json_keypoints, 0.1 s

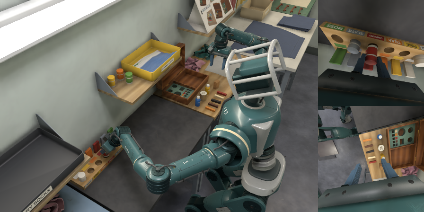R 311 -304 1082, 0 -1 -100, 100 -1 0, 58. L 586 364 875, 57 0 -82, 1 100 0, 32. Base. Camera -134 1045 1958, 40 -65 -65, -85 -52 0
{"right": {"points": [310.7, -303.0, 1201.5, 271.8, -303.5, 1081.4, 350.0, -303.9, 1081.6]}, "left": {"points": [517.0, 364.5, 973.8, 585.9, 390.1, 875.5, 585.6, 338.3, 875.4]}, "base": [0.0, 0.0, 0.000]}

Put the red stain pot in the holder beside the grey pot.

{"right": {"points": [310.8, -303.2, 1201.5, 272.0, -303.6, 1081.4, 350.2, -304.1, 1081.6]}, "left": {"points": [517.2, 363.7, 972.4, 585.9, 385.1, 874.1, 585.7, 343.1, 873.8]}}
